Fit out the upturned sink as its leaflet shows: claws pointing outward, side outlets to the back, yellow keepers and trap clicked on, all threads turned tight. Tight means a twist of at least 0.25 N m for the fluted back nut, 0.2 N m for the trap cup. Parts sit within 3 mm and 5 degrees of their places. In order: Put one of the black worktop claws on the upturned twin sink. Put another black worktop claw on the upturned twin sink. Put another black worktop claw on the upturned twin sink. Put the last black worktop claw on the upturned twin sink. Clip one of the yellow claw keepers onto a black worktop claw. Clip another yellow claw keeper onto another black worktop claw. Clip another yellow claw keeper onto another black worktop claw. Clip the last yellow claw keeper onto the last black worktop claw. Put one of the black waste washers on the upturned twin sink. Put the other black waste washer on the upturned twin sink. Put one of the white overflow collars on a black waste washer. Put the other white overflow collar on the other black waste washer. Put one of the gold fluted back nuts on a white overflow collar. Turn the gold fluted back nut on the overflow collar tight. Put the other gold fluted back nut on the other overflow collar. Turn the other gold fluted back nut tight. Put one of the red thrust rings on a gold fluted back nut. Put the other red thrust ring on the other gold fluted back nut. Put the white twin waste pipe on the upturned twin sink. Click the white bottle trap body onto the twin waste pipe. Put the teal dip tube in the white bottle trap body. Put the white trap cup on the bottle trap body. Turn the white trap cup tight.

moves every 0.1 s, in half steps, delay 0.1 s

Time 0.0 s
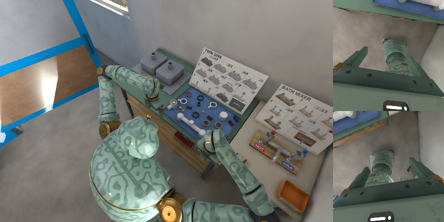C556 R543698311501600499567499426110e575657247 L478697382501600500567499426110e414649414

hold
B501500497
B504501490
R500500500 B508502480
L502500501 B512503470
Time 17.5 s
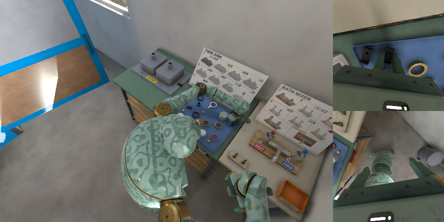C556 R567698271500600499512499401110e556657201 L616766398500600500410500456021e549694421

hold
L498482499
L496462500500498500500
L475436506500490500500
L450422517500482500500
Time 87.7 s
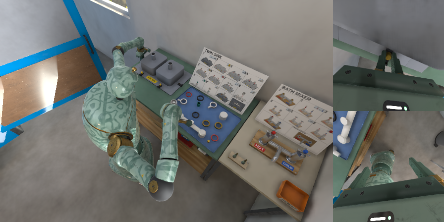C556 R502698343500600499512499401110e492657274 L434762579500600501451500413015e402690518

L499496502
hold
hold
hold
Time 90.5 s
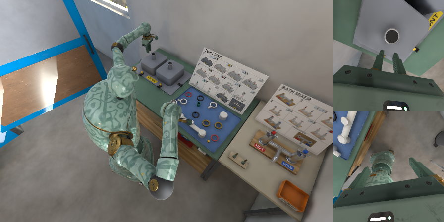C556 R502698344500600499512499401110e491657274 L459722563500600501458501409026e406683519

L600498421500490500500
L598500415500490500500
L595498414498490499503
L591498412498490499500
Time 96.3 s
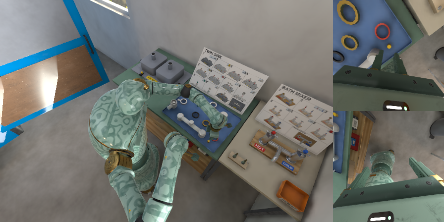C556 R506698307500600499490499400110e481657241 L569750363499600500484500401029e528701422

L497558497
L497550497
L498542499
L500532500
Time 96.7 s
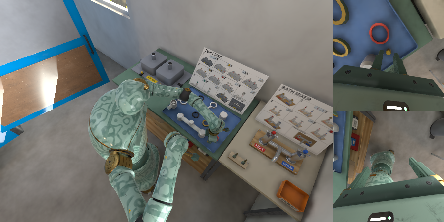C556 R506698307500600499490499400110e481657241 L568761362499600500484500401029e527706421

L500520500
L498512499
L498506499
hold
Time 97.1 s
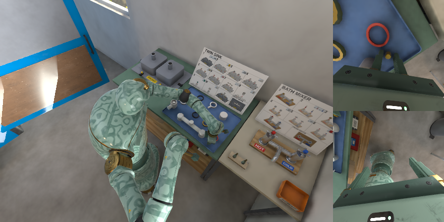C556 R506698307500600499490499400110e481657241 L568766362499600500484500401029e526710421

hold
L499498502498500499471
hold
L500500500500500500500
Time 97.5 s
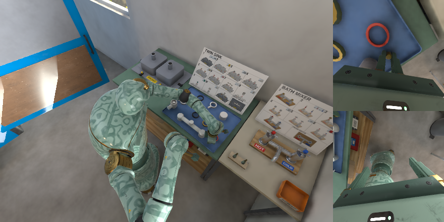C556 R506698307500600499490499400110e481657241 L568766362500600500484500401015e526710421

hold
hold
hold
L497480501
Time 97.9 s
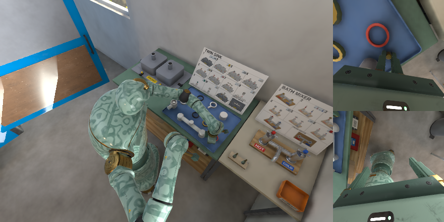C556 R506698307500600499490499400110e481657241 L568766362500600500484500401015e526710421

L494456504
L479426517
L458412534500502500500
L432426557
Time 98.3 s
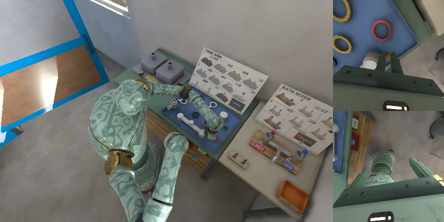C556 R506698307500600499490499400110e480657241 L564752366501600499483500401015e528702428

L413452574501504503500
L407470587
L409480592502504505500e465486605
L411488598e453494606
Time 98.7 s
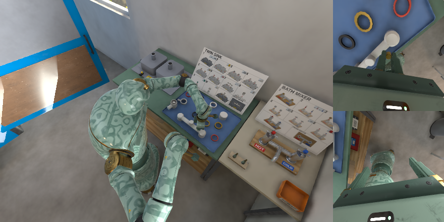C556 R506698307500600499490499400110e480657241 L546744383501600499481500402015e523697451

L415494604501504503500
L422498607501506503500
L428502612501506503500
L438504615501504503500
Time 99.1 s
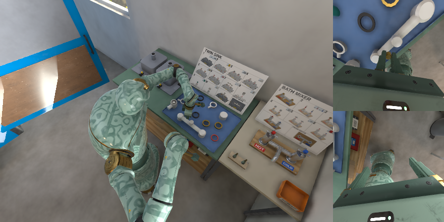C556 R506698307500600499490499400110e480657241 L531743402501600499478500403015e513696469

L445504620501504503500
L452504623501504503500
L460504625502504501500
L471504625500504500500
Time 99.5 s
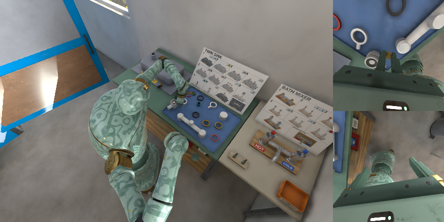C556 R506698307500600499490499400110e480657241 L520744431500600500474500403015e482692493

L479506627500504500500
L488510627500504500500
L496516628502504501500
L505520628502504501500
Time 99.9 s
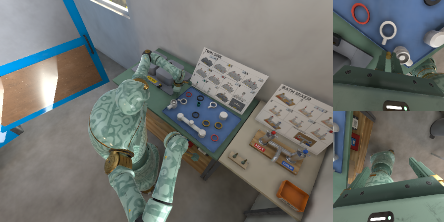C556 R506698307500600499490499400110e480657241 L517746455500600499472499404015e461686498

L511520628501506498500
L516520624
L520518615503504499500e491506500
L522516596
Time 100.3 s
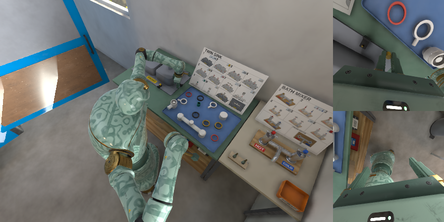C556 R506698307500600499490499400110e480657241 L520751485499600499468499405015e450683499

L521512578
L514512551501502498500
L509512528
L506506511
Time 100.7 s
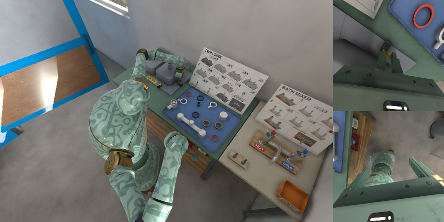C556 R506697307500600499490499400110e481657241 L523754498500600500467500406015e452684499

hold
L500500500
L498500499
hold
L498504504
